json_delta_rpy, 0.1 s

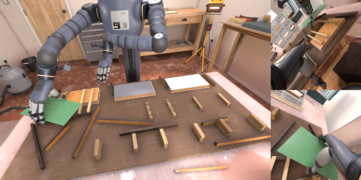R 730 -160 98, 0 0 -100, 100 -7 0, 96, tips 15 -19 119, 21 114 119, 4 112 121, -12 112 119, -28 107 100. L 406 -52 73, 1 -1 -100, -100 5 -1, 96, tips 15 28 114, 21 -121 115, 4 -121 116, -12 -122 112, -28 -117 93. Base. Camera 1018 283 482, -76 -18 -63, -19 98 -6

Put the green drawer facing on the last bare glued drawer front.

{"base": {"forward": 2.0, "left": 0.0, "turn_left": -0.2}}
